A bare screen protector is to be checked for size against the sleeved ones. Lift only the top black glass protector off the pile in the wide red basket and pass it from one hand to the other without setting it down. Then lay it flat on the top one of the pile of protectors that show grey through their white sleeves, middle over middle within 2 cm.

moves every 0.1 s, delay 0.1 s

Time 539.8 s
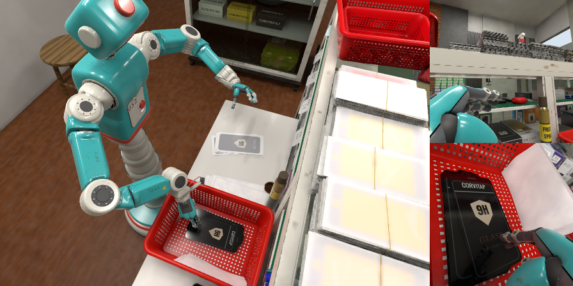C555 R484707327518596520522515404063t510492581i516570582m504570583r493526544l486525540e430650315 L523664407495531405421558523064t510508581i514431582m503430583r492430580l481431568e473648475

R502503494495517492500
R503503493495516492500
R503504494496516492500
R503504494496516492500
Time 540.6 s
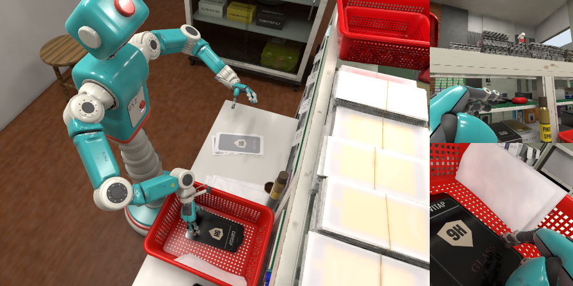C555 R488710321542590493477503403063t510492581i516570582m504570583r493526544l486525540e435657321 L523664407496531405421558523064t510508581i514431582m503430583r492430580l481431568e473648475

R499508499e501508507
R499507499
R499505499
hold
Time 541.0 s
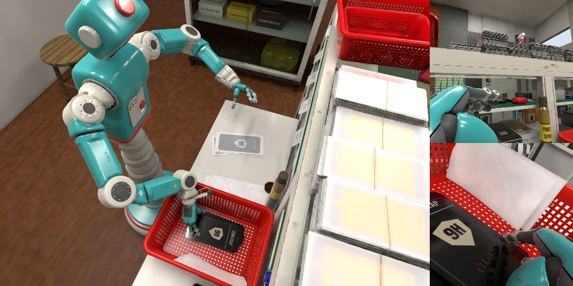C555 R489714320544589489471502404063t510492581i516570582m504570583r493526544l486525540e435660324 L523664407495531405421558522064t510508581i514431582m503430583r492430580l481431568e473648475

Rm500499500
R499500500m500498500
hold
hold
R499500500m499497500
R499501500m499497501
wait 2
Rt500507501i500495501m499493501
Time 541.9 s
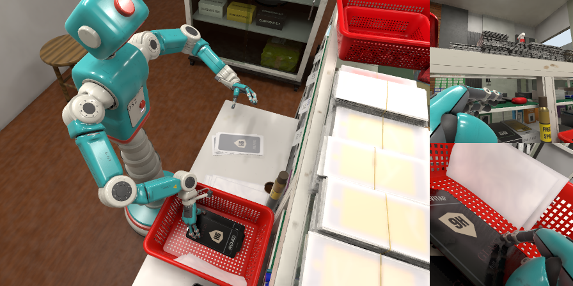C555 R489715320544589489471502404063t510492581i516570582m505571582r493526544l486525540e435660324 L523664407496531405421558522064t510508581i514431582m503430583r492430580l481431568e473648475

Rt500509501
Ri500494501
Rt500502500i500496500
Ri500496500
Rt500499500
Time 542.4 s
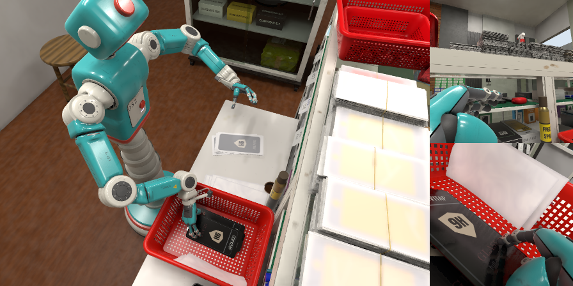C555 R489715320544589488471502404057t510499582i516562583m505571582r493526544l486525540e436660324 L523665407495531405421558522064t510508581i514431582m503430583r492430580l481431568e473648475

Ri500497500m499498501
Ri500497500
Ri500497500
Ri500497499m499499500
Ri500497499
Ri500495500
Ri500494501
hold
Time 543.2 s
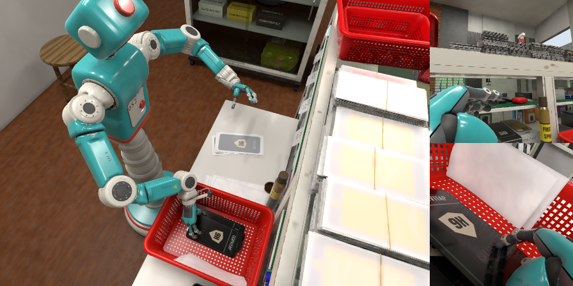C555 R489715320544589489471502404056t510498582i516557583m505571582r493526544l486525540e436660324 L523664407495531405421558522064t510508581i514431582m503430583r492430580l481431568e473648475

hold
Ri499496500
Rm500499501
hold
Rt500504501i499500500m500497501
Rt500510501i499497500m499494501r500500499l500500499
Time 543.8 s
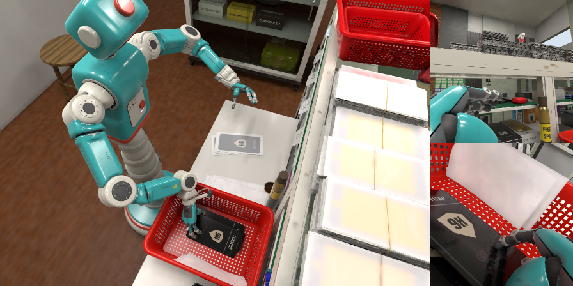C555 R489714320544589488471502404056t510498582i516556583m505571582r493526544l486525540e435660324 L523664407495531405421558522064t510508581i514431582m503430583r492430580l481431568e473648475

Rt500512501m499493501r500500498l500500498
hold
Rr500500498l501500498
Rr500500498
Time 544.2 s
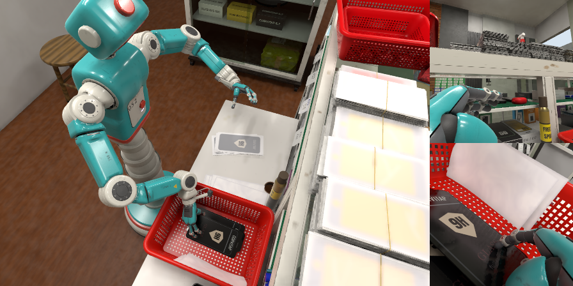C555 R489714320544589488471502404051t511503583i516556583m505571582r493526542l486525538e436660324 L523665407496531405421558522064t510508581i514431582m503430583r492430580l481431568e473648475

Rl501500498
hold
Rr500500498
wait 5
R499500499t500512500i499494499m499491501r500501499l500501499
R499499499t500513499i499493499m499490501
R499499500t500513499i499493499
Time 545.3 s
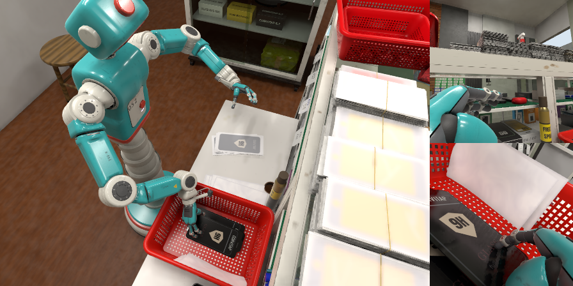C555 R489714320544589488471501404049t511504583i516555583m505570582r494526538l487526535e436660324 L523665407495531405421558522064t510508581i514431582m503430583r492430580l481431568e473648475

R498499500500500499500t500512499i499494500m499490501
R498498499m499491500l500501499
Rt500513498i499492499m499489499
R499498499t500513498i500492499m499489499r500501499
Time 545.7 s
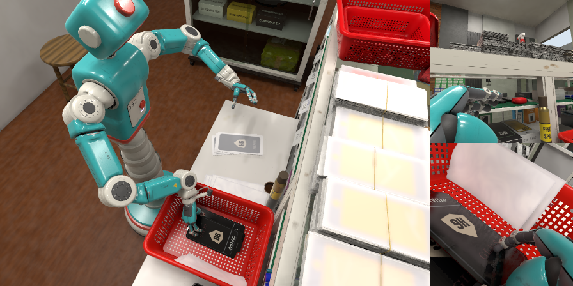C555 R489713320544589488471501404040t511509582i515551583m505565583r494527538l486527534e435660324 L523665407495531405421558522064t510508581i514431582m503430583r492430580l481431568e473648475

R499498500
R499498500
R499499499500500500500
R499499499t501512498i499492499m499492500
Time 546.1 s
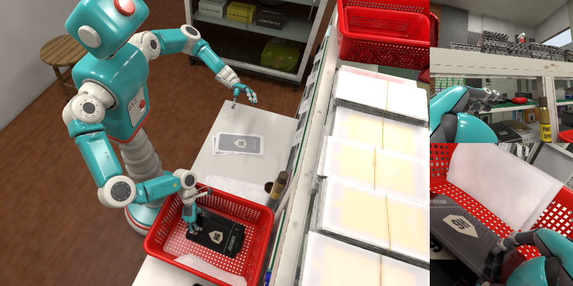C555 R489712320544589488471501404030t510513581i516547582m505559582r494528537l486527534e435659323 L523665407495531405421558522064t510508581i514431582m503430583r492430580l481431568e473648475

R498498500
R498498500t501512497i499492498m500492499
R499498500500500501500
R499498499
